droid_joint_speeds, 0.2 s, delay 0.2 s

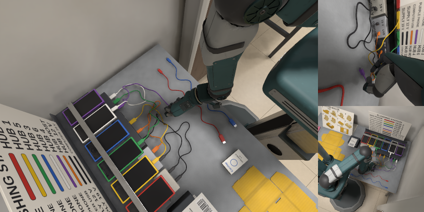R joints -55 70 125 -66 -51, 317 343 28, 59 3 -81, -6 100 0, 8, tips 18 30 107, 18 64 108, 6 43 74. Torso joints 814. Base. Camera 152 502 719, 27 -16 -95, -64 -77 -5

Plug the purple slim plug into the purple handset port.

[0.02, 0.03, -0.08, 0.19, 0.25, 0.91, 0.000, 0.000, 0.000, 0.000, 0.000, 0.000, 0.000, 0.000, 0.000, 0.000, 0.000, 0.000, 0.00]
